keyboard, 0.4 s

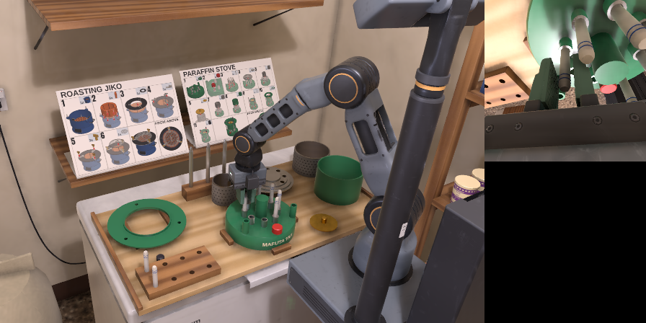R 50 787 1113, -1 100 1, 93 0 36, 20. Base. Camera 925, 3 52 86, 100 -5 0

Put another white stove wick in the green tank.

> a14 r43 s17 z8
